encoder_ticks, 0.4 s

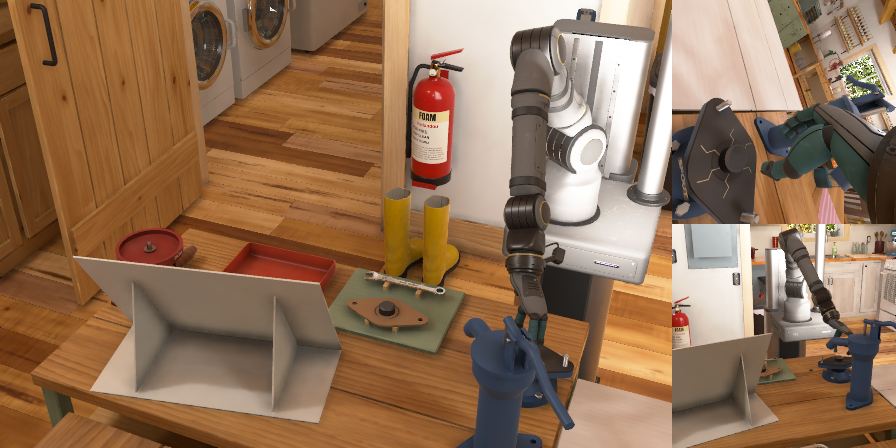R joints 39 26 41 117 7 0 -50, 542 24 119, 22 -15 -97, 85 52 11, 47, tips 13 10 104, 17 71 105, 4 69 105. Torso joints 565. Base. Camera 1649 198 1035, -77 -36 -53, -41 91 -2
2491,2347,2512,3380,2126,2044,1477,47,13,10,104,17,71,105,4,69,105,565,0,0,2048

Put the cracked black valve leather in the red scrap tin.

2441,2289,2439,3397,2220,2153,1616,42,13,14,104,18,66,105,4,67,105,565,0,0,2048
